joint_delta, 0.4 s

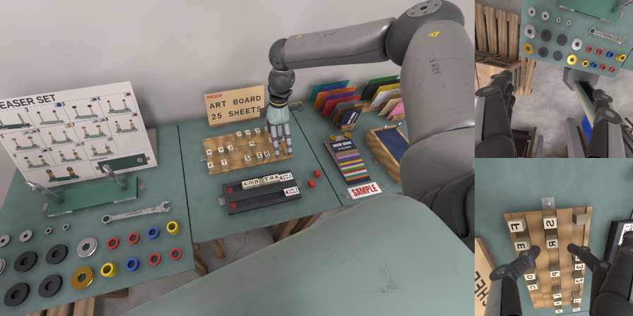R joints 96 44 -124 81 -65 12 -43, 550 -358 881, -8 1 -100, -98 16 8, 43, tips 0 -32 145, 23 102 129, 0 30 146, -23 103 129. L joints 11 129 -4 127 -71 35 -143, 347 444 1176, 0 0 -100, 0 -100 0, 126, tips 0 76 145, 23 -74 147, 0 -74 147, -23 -74 147. Torso joints 795. Base. Head -23 56. Camera 120 -27 1509, 51 -22 -83, -39 -92 0

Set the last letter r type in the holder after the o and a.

R490496500492507497502497t500503500i500500500m500497500r500500501 L499500500500500500500500 B500500500 E501500
